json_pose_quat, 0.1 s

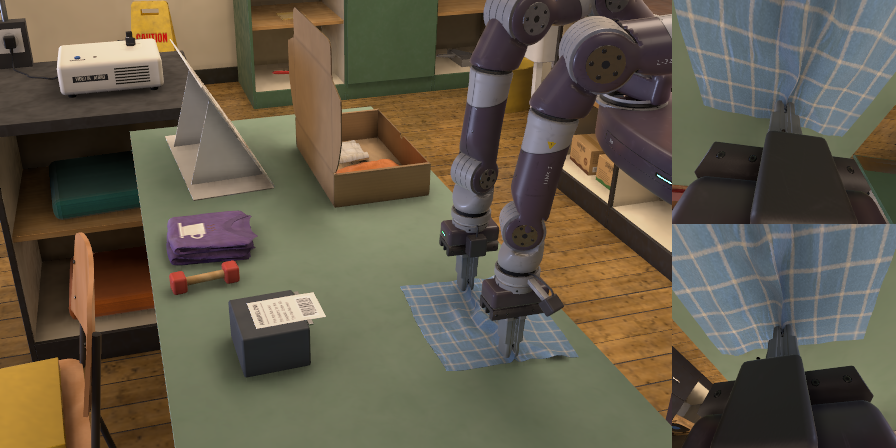R 398 -113 15, 0 -1 -100, 100 -2 0, 2. L 405 94 16, 1 1 -100, -100 -1 -1, 2. Base. Camera 926 1085 815, -20 -86 -47, -97 23 -1
{"right": {"position": [0.398, -0.113, 0.015], "rotation": [0.005, 0.713, 0.701, -0.004], "gripper": 0.002}, "left": {"position": [0.405, 0.094, 0.016], "rotation": [0.005, -0.711, 0.704, 0.000], "gripper": 0.002}, "base": [0.000, 0.000, 0.000]}

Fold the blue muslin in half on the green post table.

{"right": {"position": [0.399, -0.114, 0.029], "rotation": [0.009, 0.710, 0.704, -0.002], "gripper": 0.001}, "left": {"position": [0.404, 0.094, 0.029], "gripper": 0.001}}
